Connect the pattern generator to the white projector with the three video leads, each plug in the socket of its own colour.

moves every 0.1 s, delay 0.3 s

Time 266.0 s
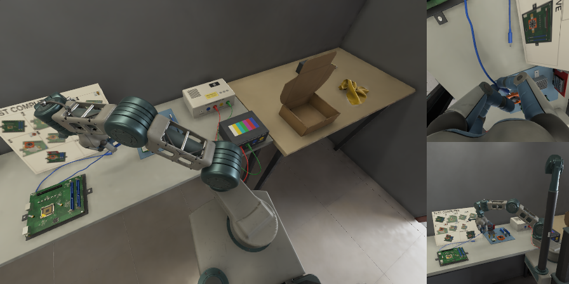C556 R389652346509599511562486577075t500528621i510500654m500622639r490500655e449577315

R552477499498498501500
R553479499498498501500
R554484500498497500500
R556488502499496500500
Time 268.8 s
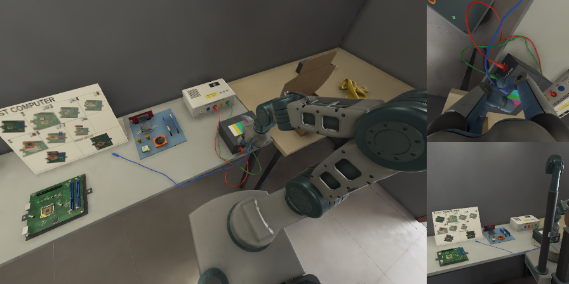C556 R540655351494596526478474594075t500528621i510500654m500621639r490500655e566547282

R516527502503496501500e504511520
R508520504e502510515
R503511502e500507508
R501504500e499504501
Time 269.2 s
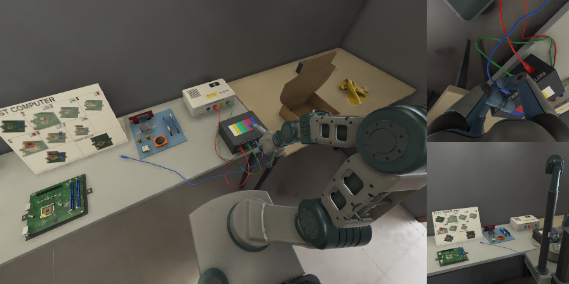C556 R553666349485593534462463585075t500528621i510500654m500621639r490500655e568550282

hold
hold
hold
hold
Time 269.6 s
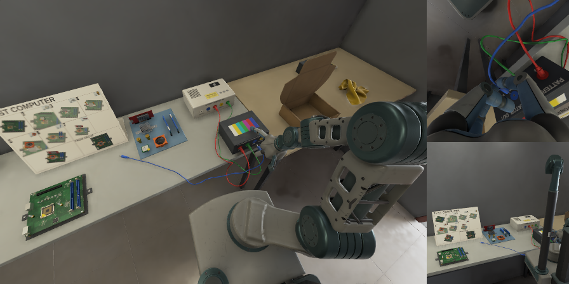C556 R556672350484592535462462584075t500528621i510500654m500621639r490500655e568553286

R498499502
R497499505499500499500
R496499507498499499500
R497499507498499499500
R498499506
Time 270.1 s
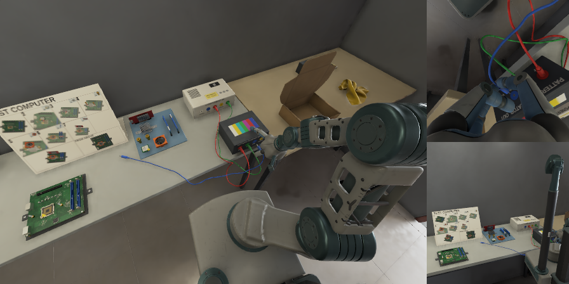C556 R556672350484592535462462584075t500528621i510500654m500621639r490500655e568553286

R499501506
R499502505
R499502505
R498500504
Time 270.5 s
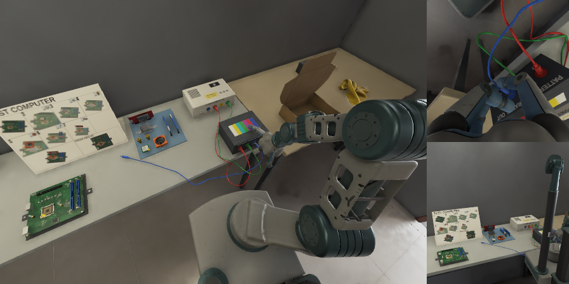C556 R554672353485593532460464585075t500528621i510500654m500621639r490500655e567553289

R498499504
R498498503
R498497503
R498497503
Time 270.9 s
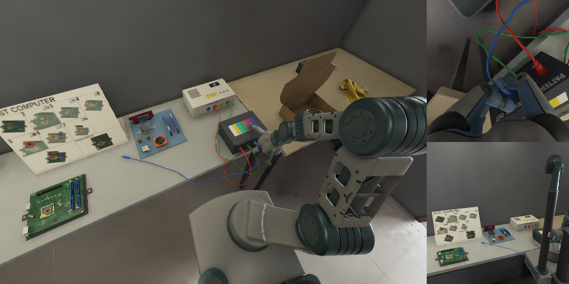C556 R554672355485593532460465585075t500528621i510500654m500621639r490500655e567554291

R498497503
hold
hold
hold
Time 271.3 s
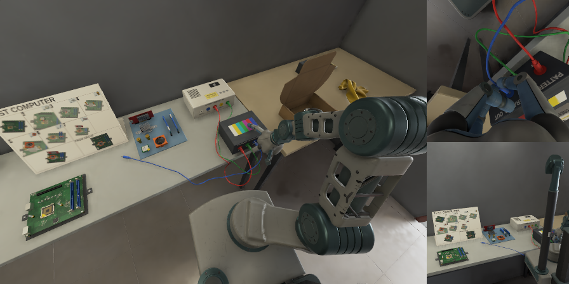C556 R554672355485594532460465585075t500528621i510500654m500621639r490500655e567554291

R499499503
R498499505
R497499506
R496499507
R496499507
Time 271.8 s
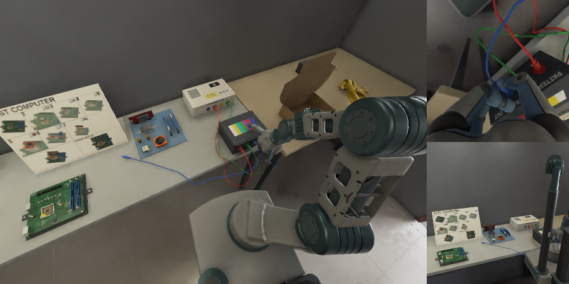C556 R554671355485594532460465585075t500528621i510500654m500621639r490500655e567554291

R496499508
R496499509
R495498511m500505496
R494498511
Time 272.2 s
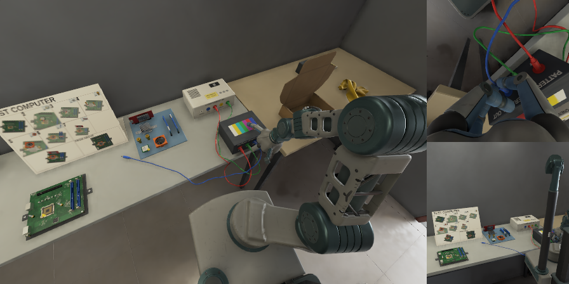C556 R553671357485594531460465585075t500528621i510500654m500621639r490500654e567554292

R494499511
hold
hold
hold
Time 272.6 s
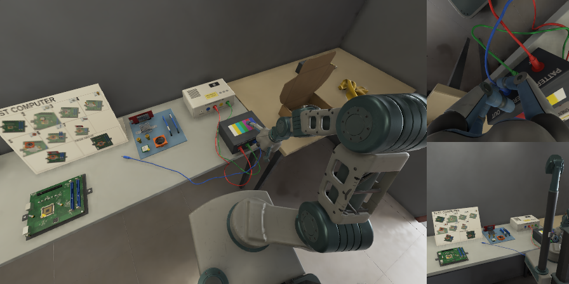C556 R552671358485594531460466585078t500528621i510500654m500625637r490500654e567554293

R498499505
R499500502
R500500500
R500500499
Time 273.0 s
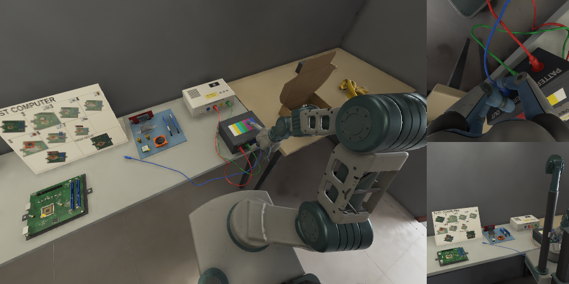C556 R552671358485594531460466585080t500528621i510500654m500626635r490500654e566554293

R500500499
hold
hold
Ri508500500r492500500
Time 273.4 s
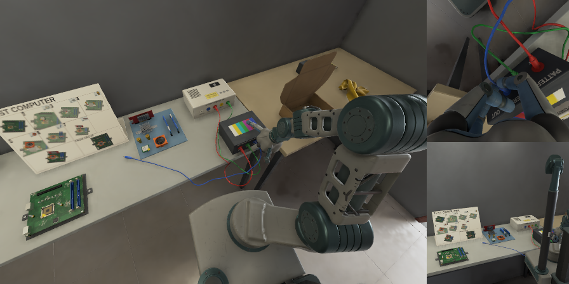C556 R553671357485593532460464585080t500528621i510500654m500626635r490500654e567554292

hold
Ri508500500r492500500
Ri507500501r492500501
Ri503500502r497500502
Ri500500503r500500503
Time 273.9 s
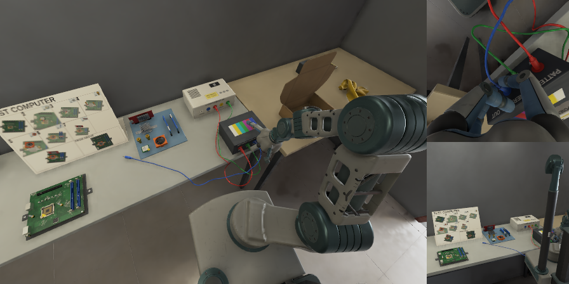C556 R553671357485593532460464585080t500528621i516500654m500626635r484500654e567554292

Ri498500502r503500502
Rr502500501
Ri499500501
hold
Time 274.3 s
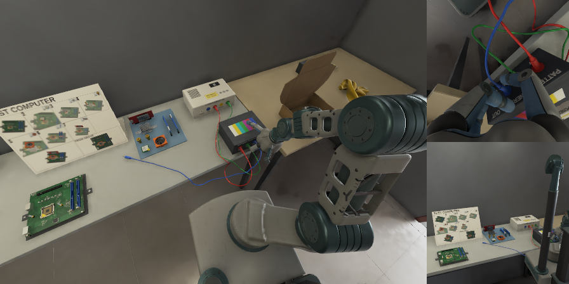C556 R553671357485593532460464585080t500528621i519500656m500626635r480500656e567554292

hold
R499490500
R496480500499499500500
R487470499497497499500
R478466499495496497500
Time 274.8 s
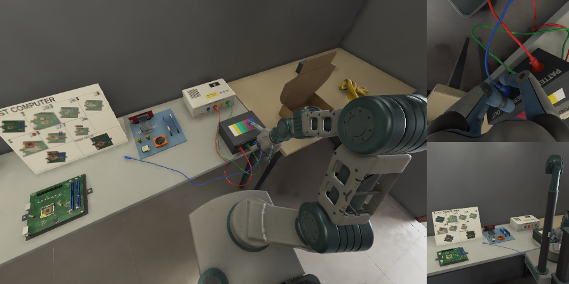C556 R553671357485593532460464585080t500528621i518500657m500626635r482500657e567554291

R467469499493494496500
R461475499491492495500
R460482499491492495500
R465487498492493495500
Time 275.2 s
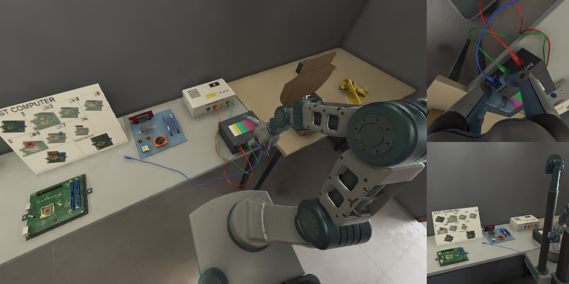C556 R546658357486595527456469584080t500528621i518500657m500626635r482500657e566550285

R473491498494495496500
R481494499496496497500e492503508
R490497500
hold
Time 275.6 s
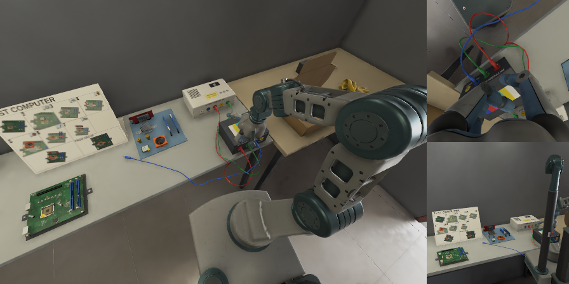C556 R531651356490599514445483582080t500528621i518500657m500626635r482500657e562549289

R500500500
hold
Rm500497503
Rm500484513
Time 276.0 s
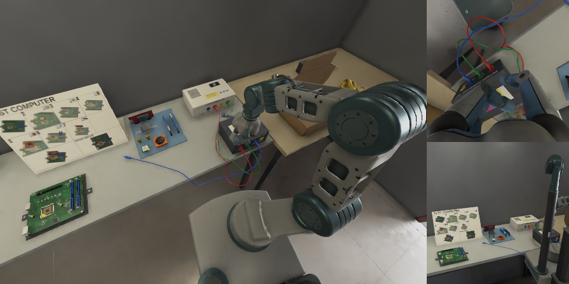C556 R527650356492599512443486581080t500528621i518500657m500626635r482500657e560550291

Rm500484513
Rm500483512
Rm500482511
Rm500482510
Rm500481509
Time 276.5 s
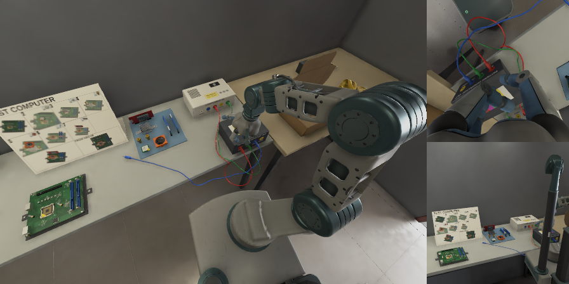C556 R527650356492599512443486581069t500528621i518500657m500615645r482500657e560550291

Rm500481508
Rm500481506
Rm500485504
Rm500490502
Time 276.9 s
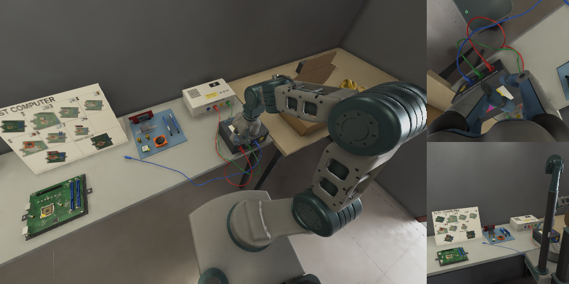C556 R527650356492599512443486581048t500528621i518500657m500595657r482500657e560550291

Rm500492501
Rm500493500
R498500500m500493500
R488500499499498500500m500494500
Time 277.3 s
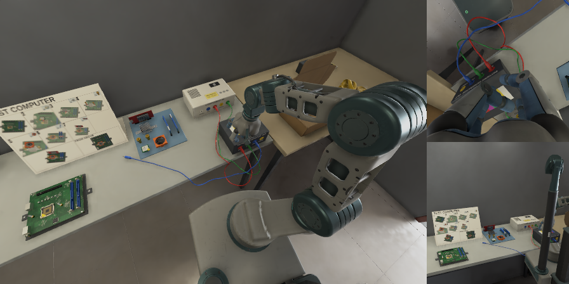C556 R527650356492599512443486581029t500528621i518500657m500576663r482500657e560550291

R476500498499496499500m500493500
R461500497498494499500m500493499
R449500496498492498500m500494499
R444500495498491498500m500494499
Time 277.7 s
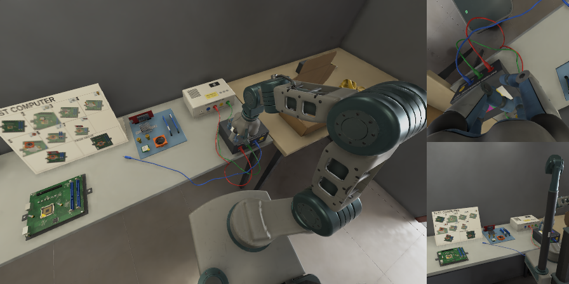C556 R525650355492599511442486580021t500528621i518500657m500568663r482500657e559550292

R443500494498491498500m500494499
R444500495498491498500m500494499e469510520
R444500495498491498500m500494498
R444500495498491498500m500494498
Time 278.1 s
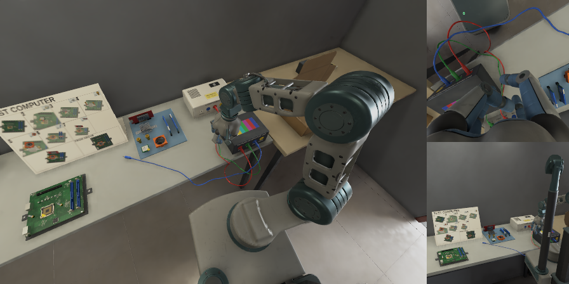C556 R506650354493600507433490574013t500528621i518500657m500560662r482500657e551551300

R444500496498491499500m500495498
R444502496498491499500m500494498
R444503495499491498500m500494498
R444505495499491498500m500496498
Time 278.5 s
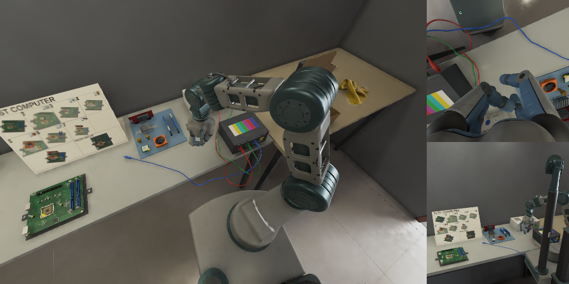C556 R482649352496600504424495565006t500528621i518500657m500553661r482500657e537556310

R445506495499492498500e454521515
R445508495499492498500e452523514
R445509495499491498500e452522513
R444510495499491498500e451524511
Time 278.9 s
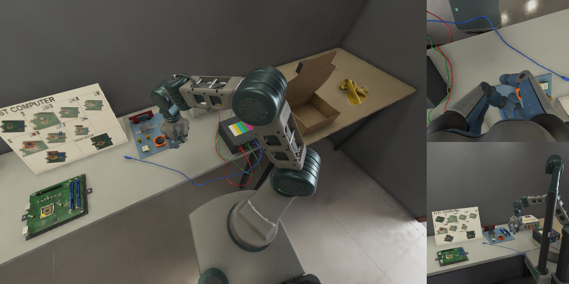C556 R458651350499600501416499554000t500528621i518500657m500546658r482500657e519562318

R445510495499491498500
R446510495499491498500
R445511495499491498500
R445513494499491498500
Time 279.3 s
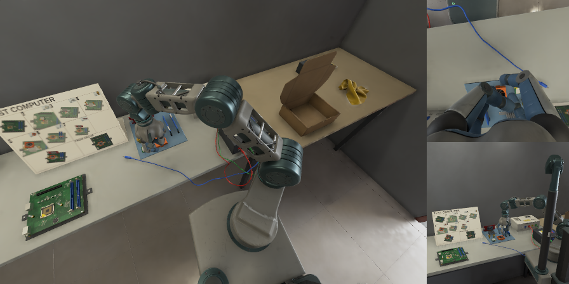C556 R435655348503600499410504543000t500528621i518500657m500545658r482500657e498572324

R448516494500492499500
R458522495500494499500
R471527497500495499500
R484525499e483519498
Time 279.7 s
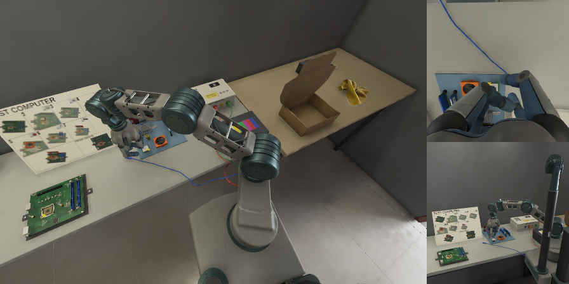C556 R411659347508600497405508531000t500528621i518500657m500545658r482500657e475583328

R494520500e495513499
R499511500e499508500
R500504500
hold
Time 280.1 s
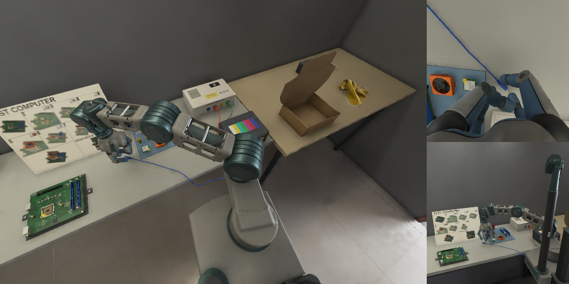C556 R398669345510599497403510523000t500528621i518500657m500545658r482500657e460592328

hold
hold
hold
R499501502
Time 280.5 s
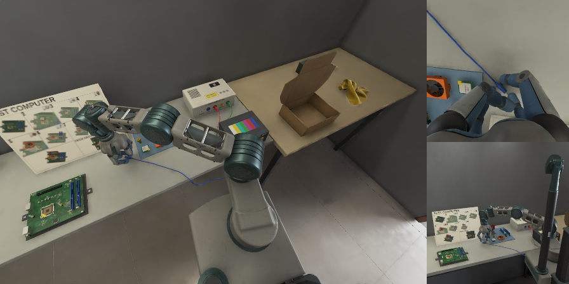C556 R398672345509600497403510523000t500528621i518500657m500545658r482500657e460594328

R498503505
R498504507
R498504506
R498504506
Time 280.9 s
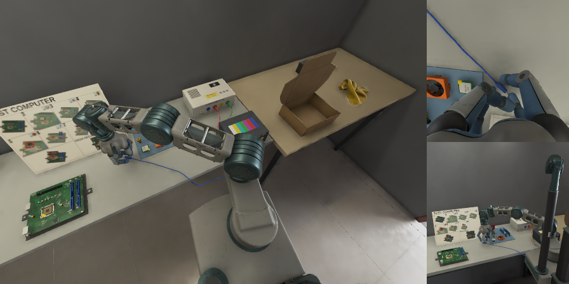C556 R397673346509600497403510524000t500528621i518500657m500545658r482500657e460594328

R498506505
R499507504
R499507501
R500506500
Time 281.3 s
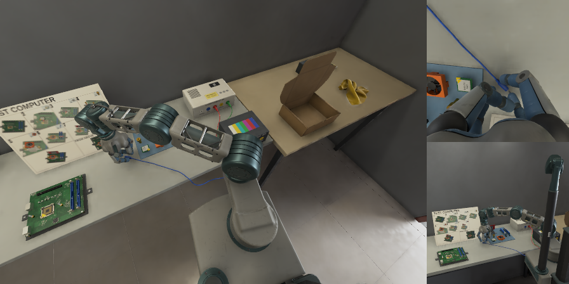C556 R397675349509600497403510524000t500528621i518500657m500545658r482500657e458596329

R500505500
hold
Rm500499500
hold
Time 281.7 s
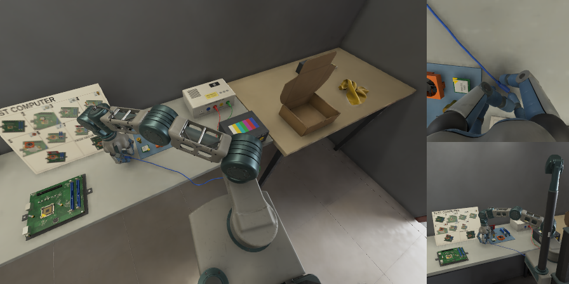C556 R396677350509600497403510524000t500528621i518500657m500546657r482500657e458598330

hold
Ri496500500r505500501
Ri484500492r515500493
Ri483500491r516500492
Ri484500491r516500491
